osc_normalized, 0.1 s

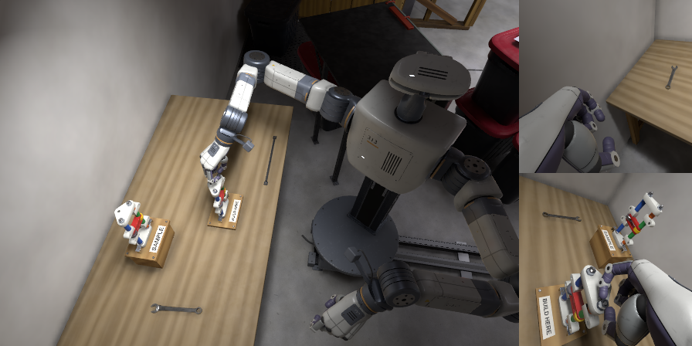R 498 -394 199, 3 5 -100, 99 -17 2, 0, tips 8 36 107, 26 55 108, 7 44 75, -10 40 67, -22 40 60. L 632 138 278, 2 -36 -93, -100 4 -4, 14, tips 17 -26 107, 17 -68 108, 6 -43 74, -10 -40 66, -22 -39 60. Base. Camera 840 169 1157, -39 -40 -83, -68 73 -4

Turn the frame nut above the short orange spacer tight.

[0.000, 0.000, 0.000, 0.000, 0.000, 0.000, 0.99, 0.000, 0.000, 0.000, 0.000, 0.000, 0.000, 0.000, 0.000, 0.000, 0.000, 0.000, 0.000, 0.000, 0.000, 0.000, 0.000, 0.000, 0.000, 0.000, 0.000, 0.000, 0.71, 0.000, 0.000, 0.000, 0.000, 0.000, 0.000, 0.000, 0.000, 0.000, 0.000, 0.000, 0.000, 0.000, 0.000, 0.000, 0.000, 0.000, 0.000]
